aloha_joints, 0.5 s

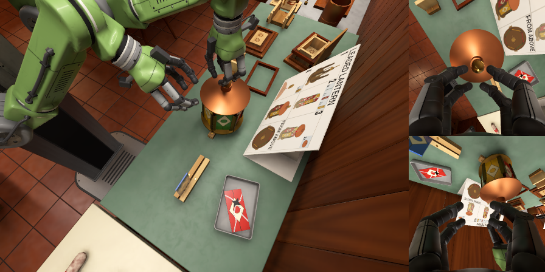R joints -47 3 60 69 132 113 66, 513 199 313, 56 32 -77, -50 87 0, 47, tips 18 -32 147, 18 32 146, -18 31 147, -18 -31 147. L joints 15 8 89 17 119 149 -104, 553 322 277, 2 1 -100, 88 -48 2, 32, tips 20 24 146, 18 -24 146, -18 -16 146, -18 14 146. Torso joints 757. Base. Camera 693 -45 703, -21 37 -91, 88 47 -1
[0.256, 0.146, 1.557, 0.299, 2.076, 2.598, -1.816, 0.26, 0.020, 0.024, 0.146, 0.018, -0.024, 0.146, -0.018, -0.016, 0.146, -0.018, 0.014, 0.146, -0.824, 0.054, 1.045, 1.199, 2.302, 1.978, 1.147, 0.37, 0.018, -0.032, 0.147, 0.018, 0.032, 0.146, -0.018, 0.031, 0.147, -0.018, -0.031, 0.147, 0.757, 0.000, 0.000, 0.000]

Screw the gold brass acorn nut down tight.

[0.381, -0.199, 1.643, 0.885, 2.258, 2.458, -1.476, 0.39, 0.019, 0.033, 0.147, 0.018, -0.033, 0.147, -0.018, -0.034, 0.146, -0.018, 0.035, 0.147, -0.823, 0.052, 1.045, 1.200, 2.303, 1.977, 1.147, 0.37, 0.018, -0.032, 0.147, 0.018, 0.032, 0.146, -0.018, 0.031, 0.147, -0.018, -0.031, 0.147, 0.757, 0.000, 0.000, 0.000]
